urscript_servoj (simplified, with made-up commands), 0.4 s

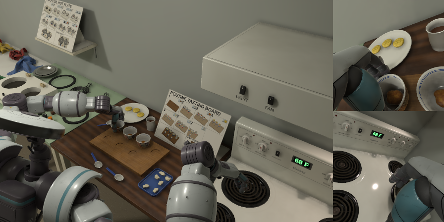R joints 109 122 -55 131 -100 92 -121, 341 -639 327, -1 0 -100, 63 -78 0, 119, tips 21 -14 152, 30 130 154, 6 130 155. L joints 112 41 -92 104 50 -78 80, 799 125 66, 0 0 -100, -98 -20 0, 72, tips 21 -9 154, 34 -102 155, 9 -101 154. Torso joints 453. Camera -456 -780 1248, 74 34 -58, 41 -91 -1
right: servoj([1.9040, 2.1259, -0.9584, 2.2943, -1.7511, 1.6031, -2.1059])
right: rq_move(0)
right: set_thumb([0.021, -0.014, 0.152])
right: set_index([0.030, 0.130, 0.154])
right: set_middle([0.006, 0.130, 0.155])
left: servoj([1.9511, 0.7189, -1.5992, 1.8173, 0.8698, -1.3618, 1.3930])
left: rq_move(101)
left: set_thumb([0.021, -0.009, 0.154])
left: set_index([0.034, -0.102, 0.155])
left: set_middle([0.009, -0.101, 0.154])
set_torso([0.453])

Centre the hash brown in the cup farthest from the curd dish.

left: servoj([1.9522, 0.7179, -1.6004, 1.8169, 0.8697, -1.3631, 1.3902])
left: rq_move(97)
left: set_thumb([0.021, -0.008, 0.154])
left: set_index([0.034, -0.103, 0.155])
left: set_middle([0.009, -0.102, 0.154])
